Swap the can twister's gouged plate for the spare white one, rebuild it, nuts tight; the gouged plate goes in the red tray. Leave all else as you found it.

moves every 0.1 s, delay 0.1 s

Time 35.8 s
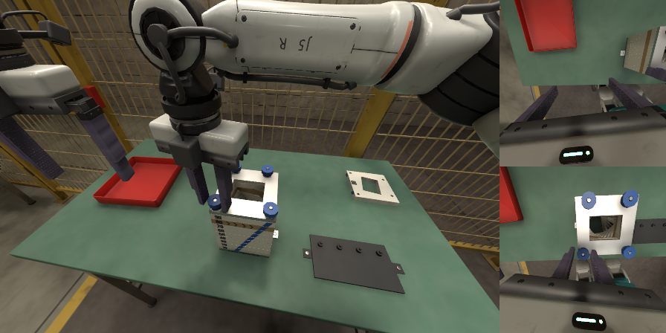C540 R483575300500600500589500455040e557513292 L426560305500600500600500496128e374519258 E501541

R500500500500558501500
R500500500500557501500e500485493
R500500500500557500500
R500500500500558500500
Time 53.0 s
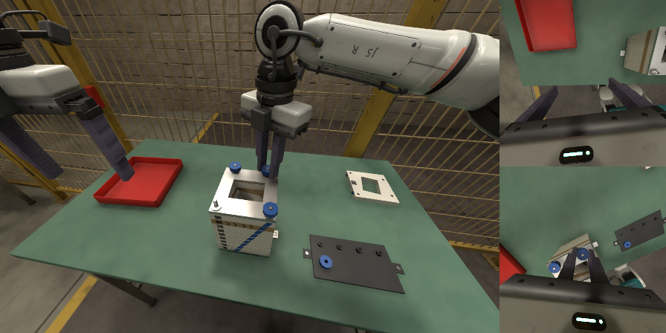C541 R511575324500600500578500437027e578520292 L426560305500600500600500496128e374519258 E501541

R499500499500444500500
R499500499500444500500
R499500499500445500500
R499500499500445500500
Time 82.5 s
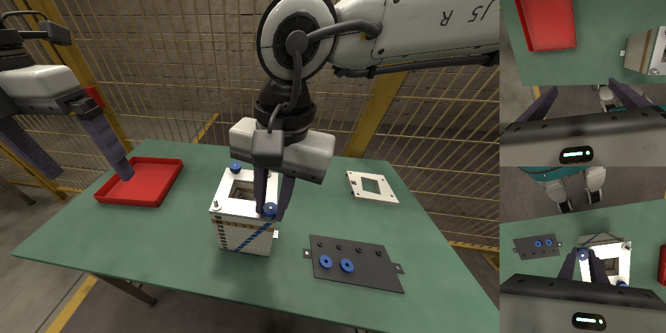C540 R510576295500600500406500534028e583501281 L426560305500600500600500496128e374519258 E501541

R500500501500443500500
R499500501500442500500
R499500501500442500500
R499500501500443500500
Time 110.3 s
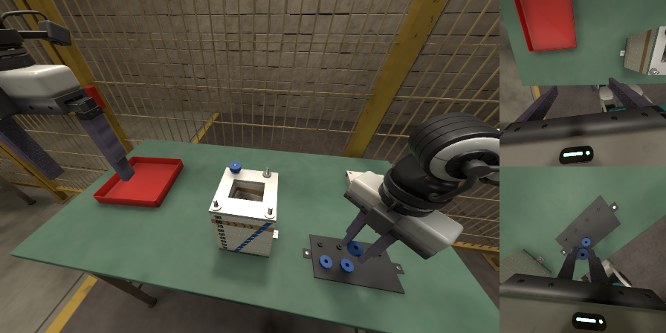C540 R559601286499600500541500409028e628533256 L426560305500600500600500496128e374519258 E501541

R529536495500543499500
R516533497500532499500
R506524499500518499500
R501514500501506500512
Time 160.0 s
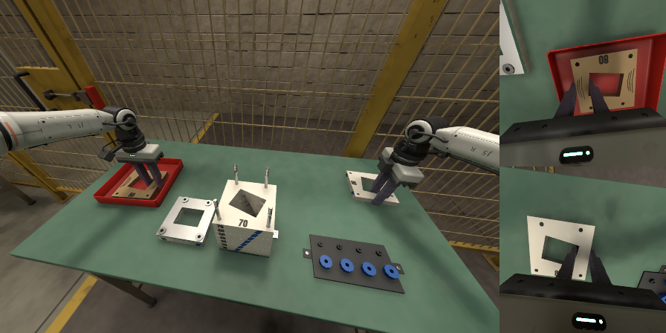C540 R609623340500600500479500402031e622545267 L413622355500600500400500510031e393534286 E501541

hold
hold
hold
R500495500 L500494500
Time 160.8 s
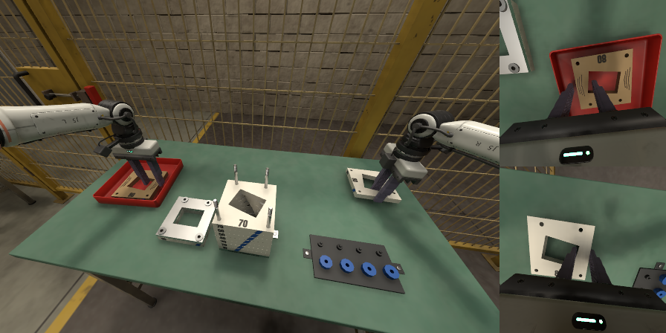C541 R608619340500600499480499402031e622543266 L413618355500600500401500510046e392531285 E501541

R461461487500480500500 L505479494500537500500
R456463486500478500500 L509488489500549500500
R455462486500477500500 L513496483500553500500e492496493
R455462486500476500500 L517500481500553500500e492496492
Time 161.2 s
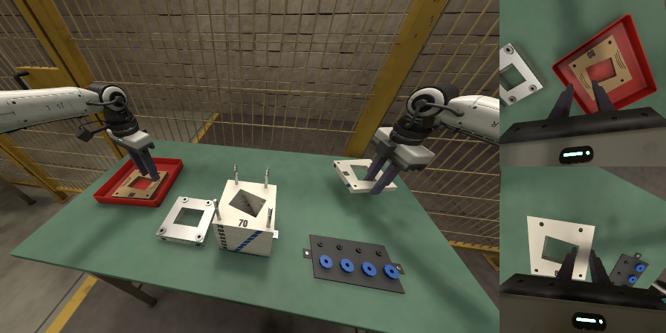C541 R592601334500600500510500401031e622538266 L415607352500600500418500558046e390528282 E501541

R455462486500476501500 L518501479499553500500
R455463486500477501500 L519502479499553500500
R455463486500477500500 L518503478499553500500
R454463486500477500500 L518503478500554500500
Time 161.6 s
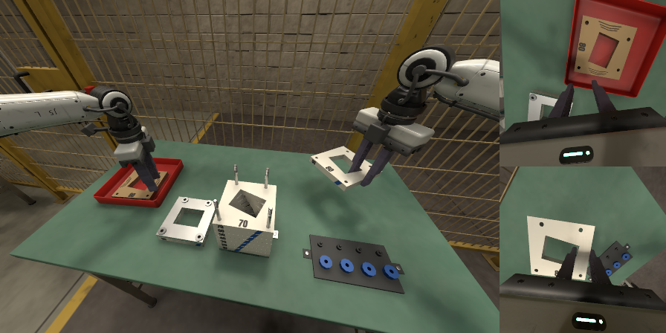C540 R572585328500600500544500410031e618532270 L423607344500600500485500599046e386528279 E501541

R454464486500477501500e478479515 L518503478499554499500e495500495
R452471485500476501500e476474513 L519502479499553500500e498499497
R448482483500476500500e474476513 L519502479499553500500e498500497
R445491482500477500500e471484516 L518502478499553500500e497501498
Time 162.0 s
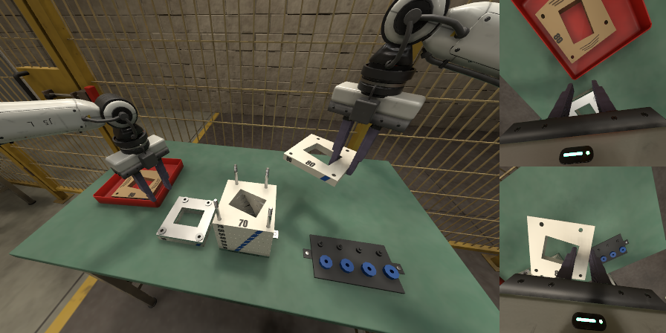C540 R552570322500600500573500432031e609522277 L431608334500600500562500579046e384528276 E501541

R444496482500477501500e468491518 L518502479500553499500e498502499
R444499482500477501500e466494518 L518502480500550500500e499502499
R445500483500478501500e463495517 L516502482499545500500e500502501
R453499485500481501500 L511501487499532500500e501500501
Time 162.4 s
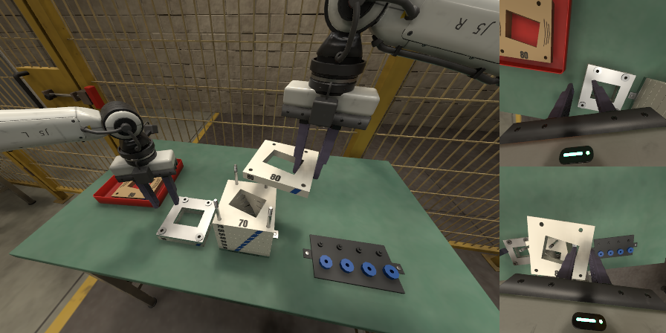C540 R528568314501600500592499462031e594517285 L439609325500600501599500512046e383529276 E501541

R465499489500486501500 L505501494499514500500
R479502494500492501500 L501500499500503500500
R492506498 L500500500
R499507500
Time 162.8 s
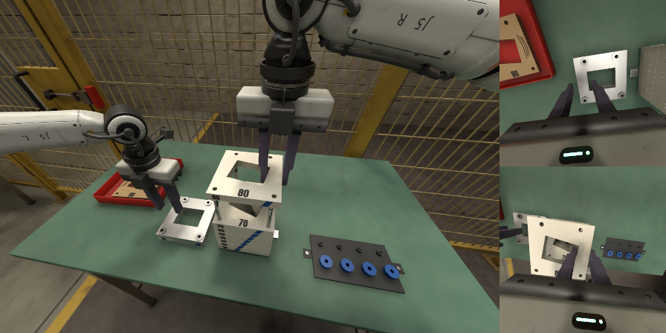C540 R512568309501600500599499483031e582515289 L441609322500600500598500483046e383529276 E501541

R501503500500500501500
hold
R500499500500500501500
hold
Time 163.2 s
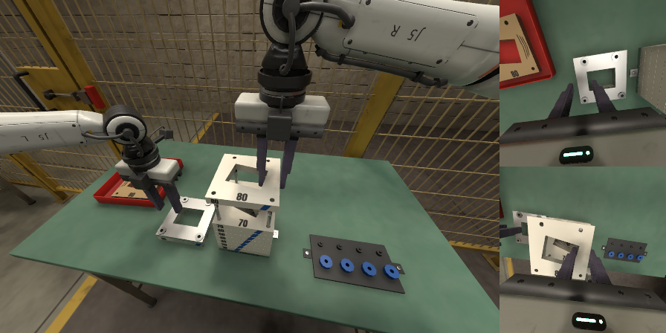C540 R511570309501600500599499484031e582517290 L441609321500600500599500483046e383529276 E501541

R500500500
R500502500500501500500
R500504500
R500505500
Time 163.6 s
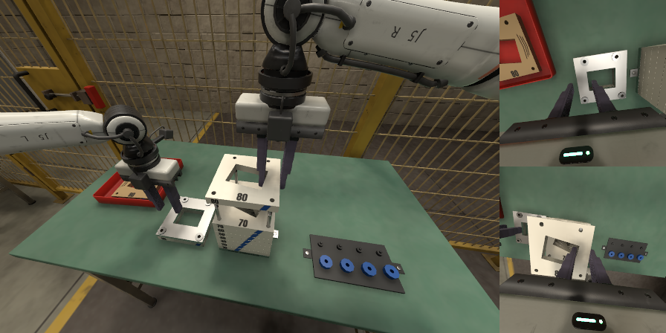C540 R512571309500600500599500483031e583517290 L441609321500600500599500483046e383529276 E501541

R500503500
R500501500
hold
hold
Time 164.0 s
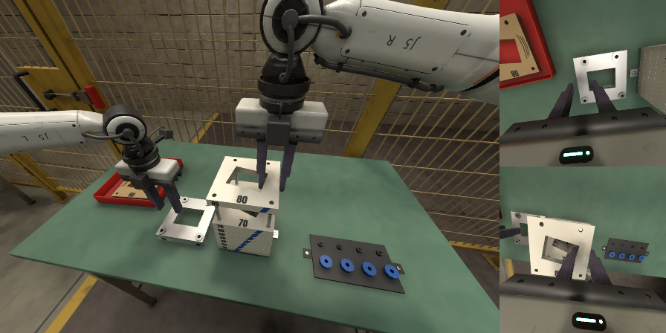C540 R512573309501600500598499483031e583518290 L441609321500600500599500483046e383529276 E501541

R500506500
R500512500
R500512500
R499509500
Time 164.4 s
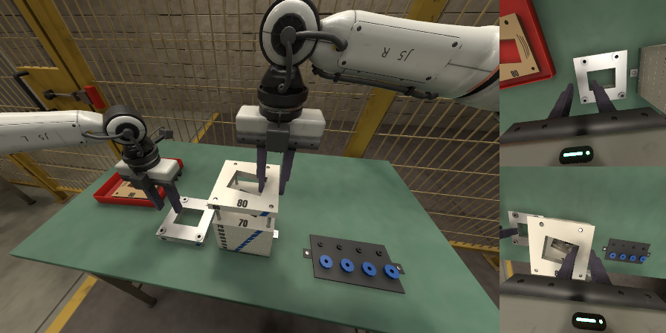C540 R512576309501600500599499483031e583519290 L441609321500600500599500483046e383529276 E501541

hold
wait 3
R501502499
hold
hold
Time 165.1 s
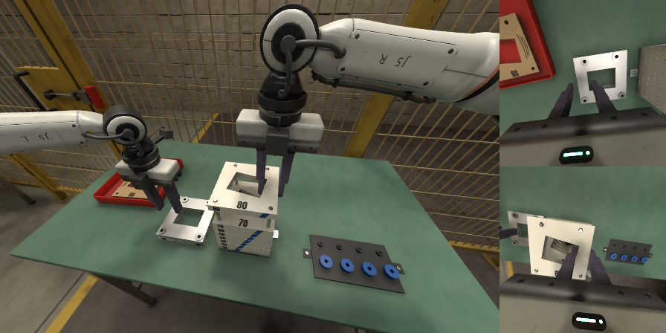C540 R511577309500600500599500483031e583520291 L441610321500600500599500483046e383529276 E501541

R501502500
hold
R500499501
R499499501
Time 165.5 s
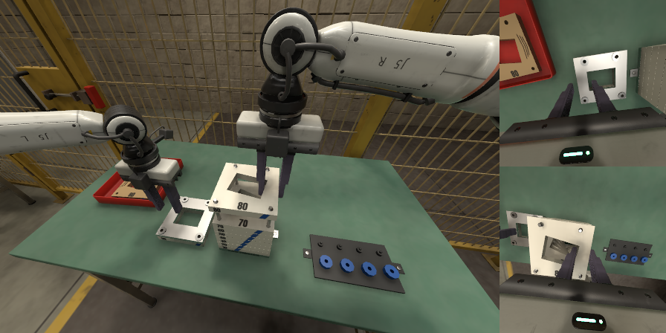C540 R512578309500600500599499483031e583520291 L441609321500600500599500483046e383529276 E501541

hold
R498499501
R498499500
R499499499
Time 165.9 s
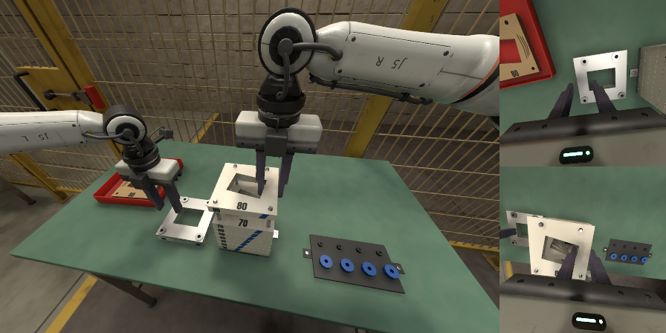C540 R511578309501600500598499483031e583520291 L441609321500600500599500483046e383529276 E501541

hold
R500499498
R500500499
R501500501
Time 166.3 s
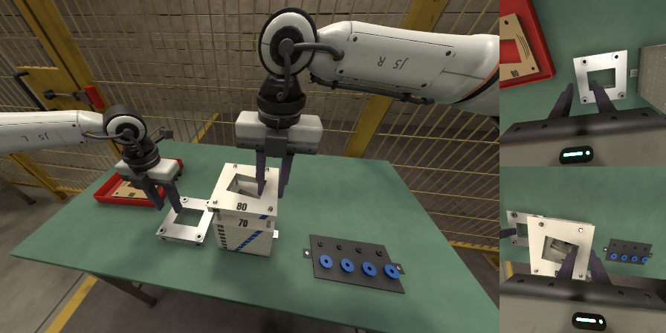C540 R511578309501600500598499483031e583520291 L441609321500600500599500483046e383529276 E501541

hold
R500500500
hold
hold
R500507500
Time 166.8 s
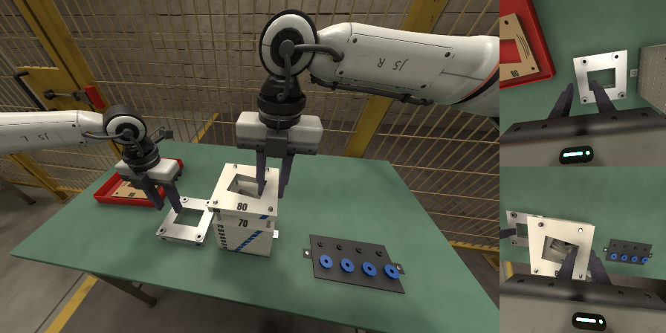C540 R511578309501600500599499483031e583520291 L441609321500600500599500483046e383529276 E501541

R500515500
R500519500
R500519500
R500516500e502505501
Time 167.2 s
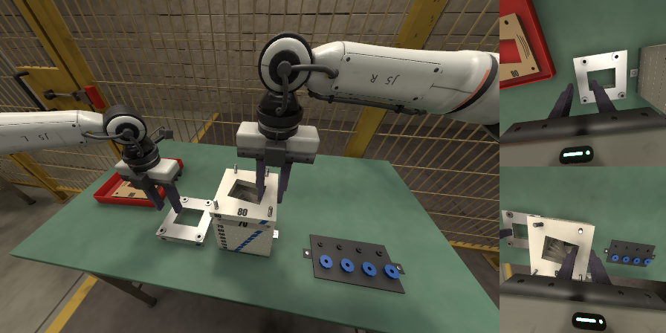C540 R511584309501600500598499483031e584523292 L441609321500600500599500483046e383529276 E501541

R500510500
R500504500
R500501500500500501500
hold
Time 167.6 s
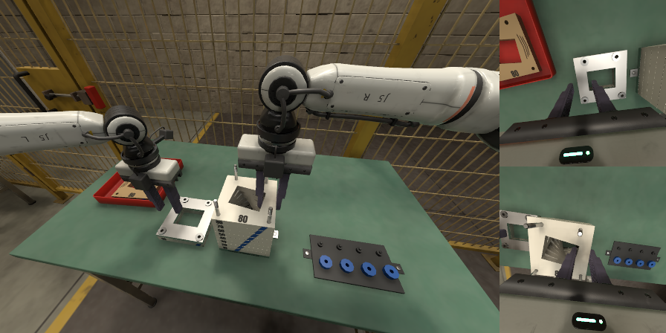C540 R511589309500600500598500483031e584525292 L441610321500600500599500483046e383529276 E501541

hold
L500507500
L500515500
L500521500
L500523500
